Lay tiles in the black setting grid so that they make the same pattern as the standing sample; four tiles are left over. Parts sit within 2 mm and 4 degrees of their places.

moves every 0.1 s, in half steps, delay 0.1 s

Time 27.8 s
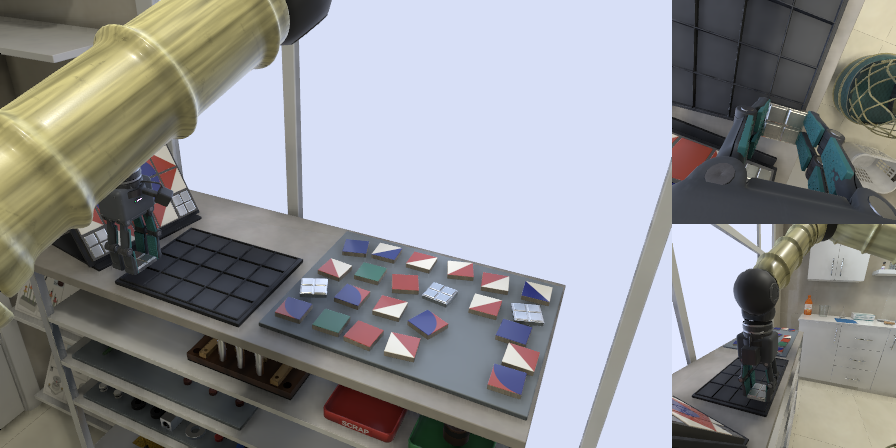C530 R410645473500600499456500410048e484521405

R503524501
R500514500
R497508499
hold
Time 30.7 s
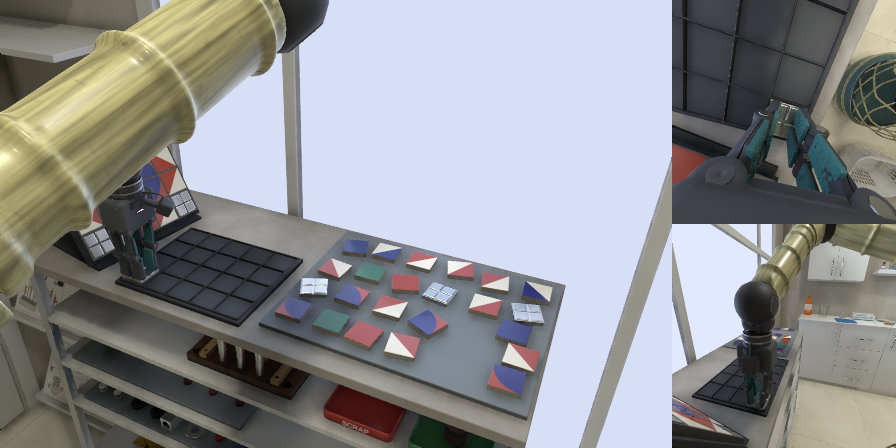C530 R410649474501600500456500410021e483522407

hold
R499492498
R506478498500500500536
R533466498e530486472
R565462497500498500500e552494457
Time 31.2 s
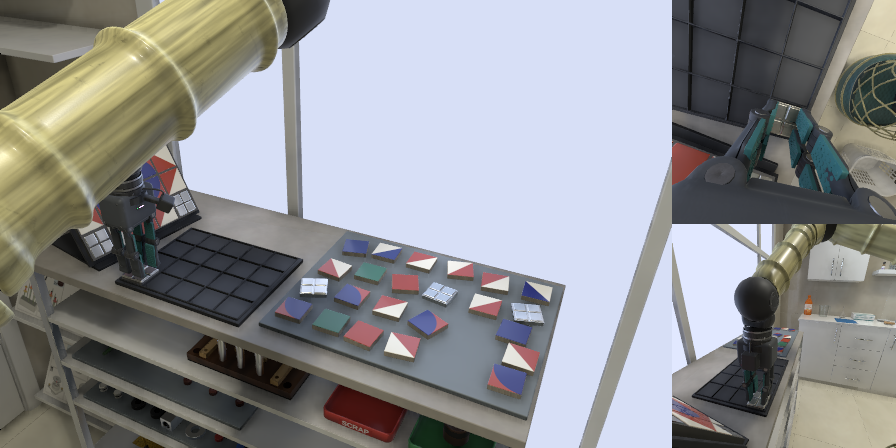C530 R413644473501600500456500410049e485519404

R596474494e565500446
R617490493500496500500e570506440
R624498495500496500500e569512438
R624498495500496500500e563514440
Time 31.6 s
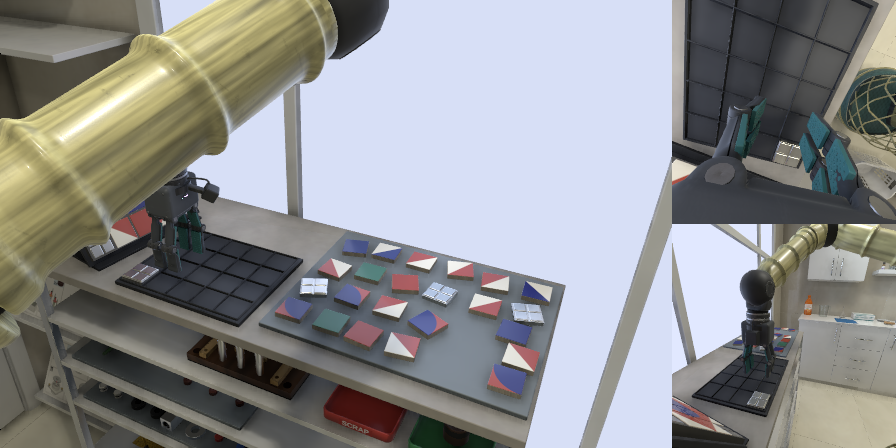C530 R437641472500600500458500409057e500521391

R623500493e561516439
R624500495499496498500e555518441
R624500495499496498500e551520443
R624498495499496498500e548522444
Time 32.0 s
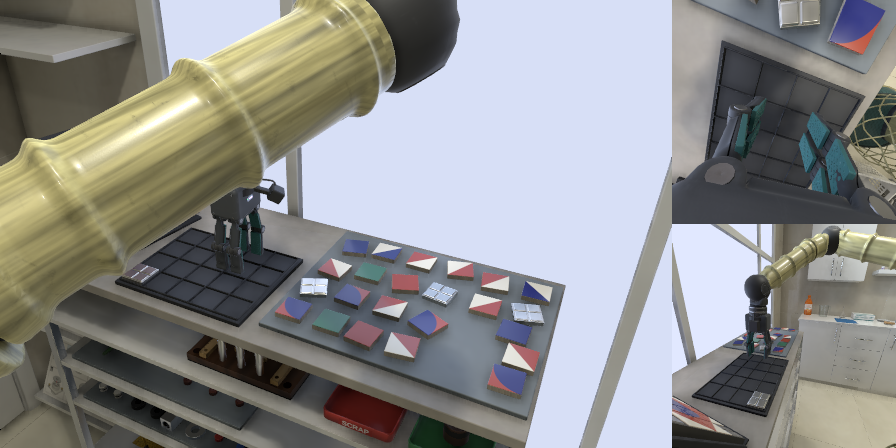C530 R464641471500600500461500408057e513525377

R624498495e542520446
R624500495500498500500e537520450
R622500495500496500500e533518451
R623500493501496497500e529520457
